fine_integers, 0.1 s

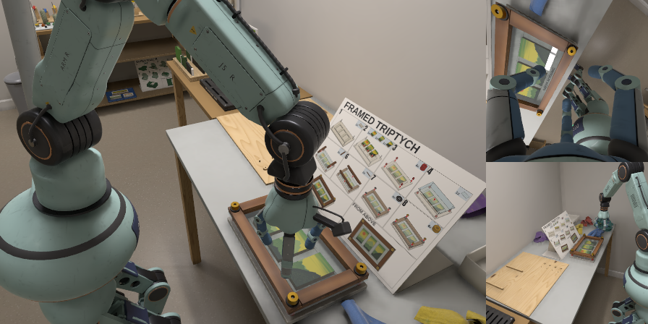R 306 -377 978, 1 -1 -100, -100 7 -1, 74, tips 0 -46 146, 39 23 146, -39 22 147. Base. Camera 63 -712 1478, 34 73 -59, 91 -42 -1
30590,-37690,97841,21421,-22973,219,7401,0,-4554,14638,3882,2275,14643,-3861,2207,14675,0,0,0

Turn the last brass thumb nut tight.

30011,-34089,100224,21430,-22969,134,7532,0,-4596,14636,3961,2310,14638,-3927,2226,14659,12,-5,0
